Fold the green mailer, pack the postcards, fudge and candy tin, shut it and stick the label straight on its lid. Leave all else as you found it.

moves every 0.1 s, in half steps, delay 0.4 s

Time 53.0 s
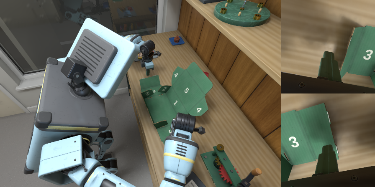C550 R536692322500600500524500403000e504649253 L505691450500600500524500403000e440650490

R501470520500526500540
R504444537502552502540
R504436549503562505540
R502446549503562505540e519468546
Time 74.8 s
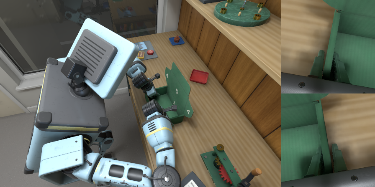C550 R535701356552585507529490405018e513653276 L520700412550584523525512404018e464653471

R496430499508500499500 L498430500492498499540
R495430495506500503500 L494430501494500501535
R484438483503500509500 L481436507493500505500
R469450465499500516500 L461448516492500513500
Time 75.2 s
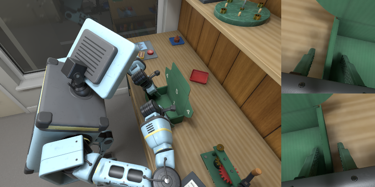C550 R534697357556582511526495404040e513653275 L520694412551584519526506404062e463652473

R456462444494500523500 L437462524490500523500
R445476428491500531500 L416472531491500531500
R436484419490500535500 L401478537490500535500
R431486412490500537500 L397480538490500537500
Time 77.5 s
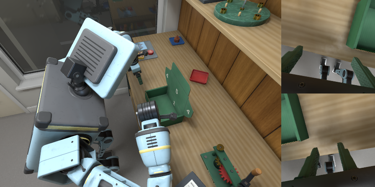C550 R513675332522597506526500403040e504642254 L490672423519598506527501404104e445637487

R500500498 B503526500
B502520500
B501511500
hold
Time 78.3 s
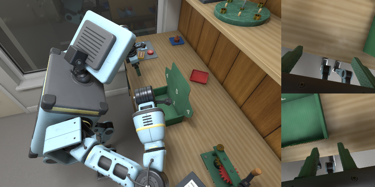C550 R511675350522597505526499403040e502642272 L487672442519598505527500404104e442638504

hold
hold
R525486486519524523500 L533506523494470509500
R549472471535550544500 L563514549489438517500
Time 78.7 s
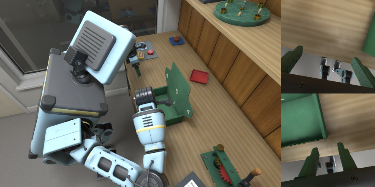C550 R511675349522597506526500403040e502642272 L487672441519598506527500404104e442638504

R563468463544560554500 L566516567487430518500
R560466467544560556500 L552514581490434515500
R555464470539558557500 L535512599492436511500
R550464476535558560500 L522512613495440507500e466506523
R546464481530558566500 L508510629495446503500e451504531
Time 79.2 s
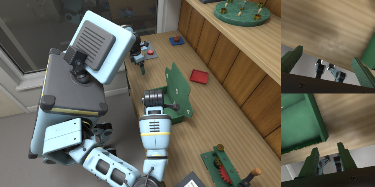C550 R516672346508599515507515401040e499644266 L494673446511599505547499412104e444639503

R537466486523554571500 L498508639498450502500e444506532
R528468492518550576500 L489508646500452500500e445510528
R521468497513546581500 L486510648502454500500e452508523
R518468503512544587500 L485514647502456500500e459506518
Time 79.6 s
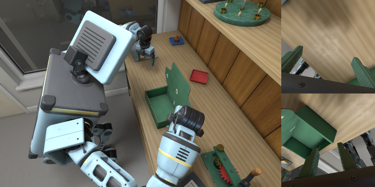C550 R528665339481587546454534418040e494648260 L502676466501600501583500444104e440641506

R517466505510542589500 L487518646502456500500
R517466505510542591500e497514495 L487522642500456500500
R517466505510542591500e488514484 L486530640500458500500
R522470503508540590500e483514479 L486536638502460500500
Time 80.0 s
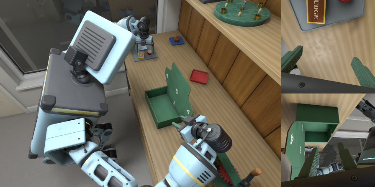C550 R535658337461561569415505447040e495650261 L501677497500600499597500477104e428643512

R521472505504536592500 L488536624504464499500
R521476509496532590500 L494524576502478498500
R520480511487526591500
R518484513483518594500 L504498501502500500500
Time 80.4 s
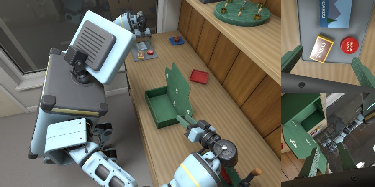C550 R539650338456526586418449474040e495654260 L498682528500600499600501510104e424645513

R516488517479510596500e500482500
R515492521475504595500
R515492521472500597500
R513494520472500597500
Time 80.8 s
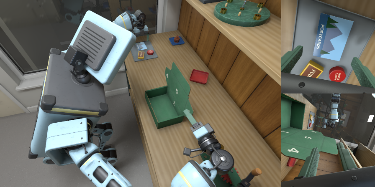C550 R543645340469503595464407492040e491655256 L496687545500600499596500527104e427646512

R513494520472500597500
R513494522472500597500e512476516
R513492522472500597500e513474518
R513492520472500597500e511476518
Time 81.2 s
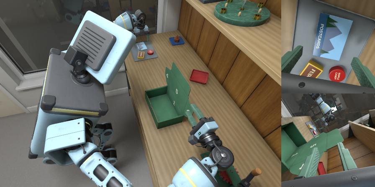C550 R547643344473500596535407510040e493651258 L496687545500600500596500527104e428646512

R511492518475500591500e510478516
R506498513485500558500
hold
hold
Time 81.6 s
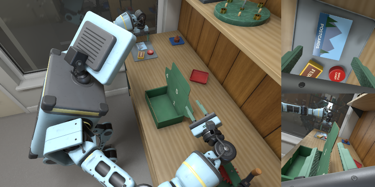C550 R549642349473500596587456525040e496647262 L496687545500600500596500527104e428646512

hold
L500502500
hold
L502502500
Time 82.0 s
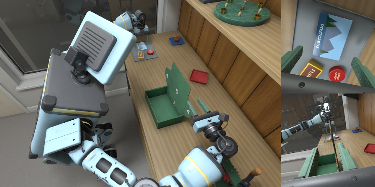C550 R551641351473500596596500527040e497644264 L497687545500600500596500527104e428646512

hold
hold
hold
L498516512
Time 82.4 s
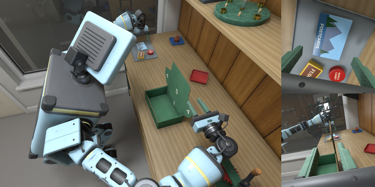C550 R551641351473500596596500527040e497644264 L497687545500600500596500527104e428646512

L495532521
L494540527
L496538526
L497536516
L499532506
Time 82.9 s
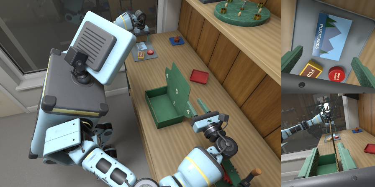C550 R551641351473500596596500527040e497644264 L497689546500600500596500527104e428646512

L499532504
L500528502
L500518500
hold
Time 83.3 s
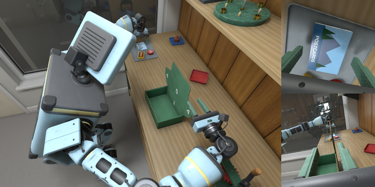C550 R551641351473500596596500527040e497644264 L496697550500600500596500527104e429649512

hold
hold
hold
hold
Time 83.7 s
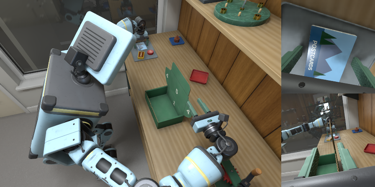C550 R551641351473500596596500527040e497644264 L496703551500600500596500527104e429652512

L498498500
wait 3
L502500498500500500472
hold
L500500500
hold
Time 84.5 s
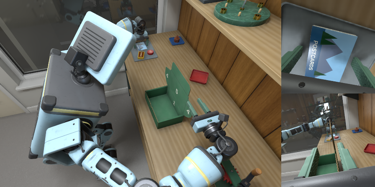C550 R551641351473500596596500527040e497644264 L495702551500600500596500527104e429652512

hold
hold
L500488500
L500464498
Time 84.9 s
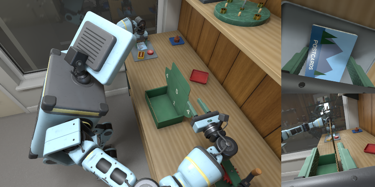C550 R551641351473500596596500527040e497644264 L496702551500600500596500527080e429652512

L502446488500504500500
R500500498 L505442470500508500500
L506446448500514500500e479478505
L508450426500522500500e476476508
L511454409500526500500e481484505
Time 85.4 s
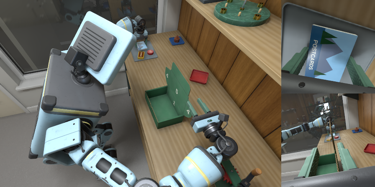C550 R551641351473500596596500527040e497644264 L495699551500600500596500527080e429650512

L513460395498530500500
L514464387498534500500
L515472381498536502500
L516476375498536500500
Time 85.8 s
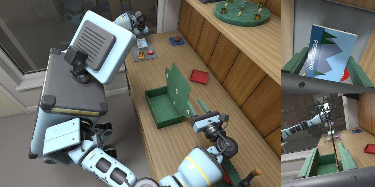C550 R551641351473500596596500527040e497644264 L497687540500600501599500516080e425645513

L517482371498538500500
L515488369498540500500e534490487
L518490365500540500500e544488481
L518492363500540500500e552490476
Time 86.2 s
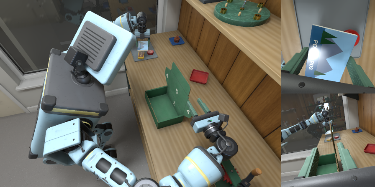C550 R551641351473500596596500527040e497644264 L499680517500600500600500492080e424644513

L518496363498540502500e562492469
L517494367498540502500e565492464
L519494371498538500500e568490456
L522498374500538500500e568490452
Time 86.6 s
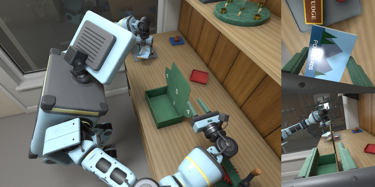C550 R551641351473500596596500527040e497643264 L502677489500600501593500464080e431642511

L524500378500536500500
L527502381498534500500
L529502383498532500500
L530504387500530500500
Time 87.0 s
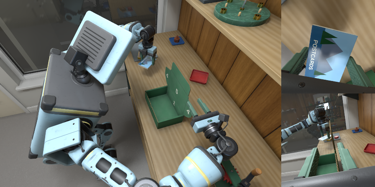C550 R551641351473500596596500527040e497644264 L506676460500600500579500438080e445641503

L532506392500530500500
L533506392498530498500
L533506394498528498500e546492416
L531506394500528500500
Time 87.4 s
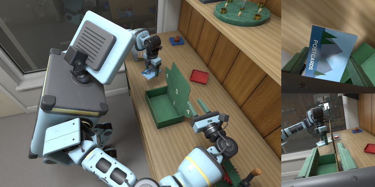C550 R551641351473500596596500527040e497644264 L512676434500600500560500420080e460639489

L533508392500530500500
L525506417500522498500
L513502459500510498500
hold
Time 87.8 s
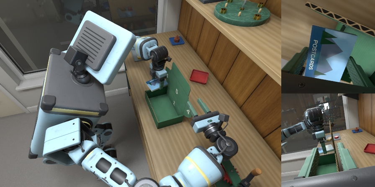C550 R551641351473500596596500527040e497644264 L519677411500600500541500409080e472639471

L499500504498500500500
L500500502
L500516500
L500546500
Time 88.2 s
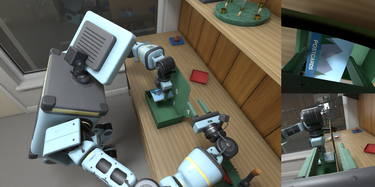C550 R551641351473500596596500527040e497644264 L524679394500600501527501404080e478638455

L500568500
L500574502
L500568500
L500558500
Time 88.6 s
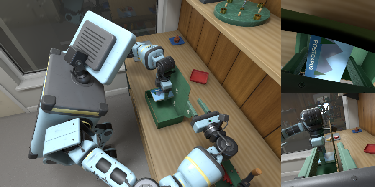C550 R551641351473500596596500527040e497644264 L524680394500600500526500404080e478639455

L500544500
L500532500
L500518500
hold
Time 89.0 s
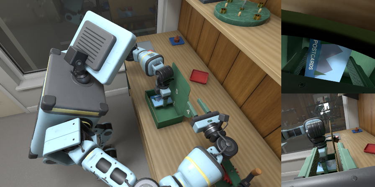C550 R551641351473500596596500527040e497644264 L524695394500600500526500404080e479647457

L500500500
hold
hold
L500498502500500500513
